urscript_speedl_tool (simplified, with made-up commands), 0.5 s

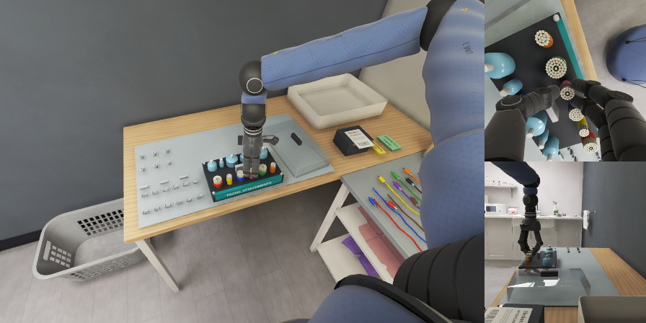R 35 658 581, 1 100 -1, -11 -1 -99, 16, tips 0 -20 177, 15 19 178, -15 18 178. Camera 757, 0 73 68, 100 0 0

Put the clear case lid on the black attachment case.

speedl(in_tool([0.001, -0.001, -0.019, 0.00, 0.00, 0.00]), a=5)
rq_move(220)
set_thumb([0.000, -0.003, 0.000])
set_index([0.000, 0.003, 0.000])
set_middle([0.000, 0.003, 0.000])
